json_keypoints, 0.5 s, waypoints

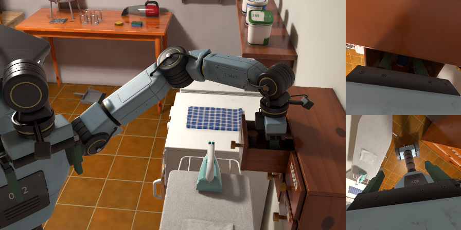R 290 33 138, 0 0 -100, 0 -100 0, 110. L 410 582 17, 7 7 -99, 71 -71 0, 50. Camera 851 -109 627, -66 52 -54, 62 78 0
{"right": {"points": [290.0, 32.5, 257.6, 289.9, 97.6, 137.7, 290.0, -32.4, 137.5]}, "left": {"points": [402.1, 572.9, 136.5, 435.3, 556.8, 17.0, 385.7, 606.4, 17.1]}}

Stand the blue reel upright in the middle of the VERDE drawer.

{"left": {"points": [402.0, 573.1, 136.4, 424.8, 567.3, 17.0, 396.0, 596.1, 17.0]}}
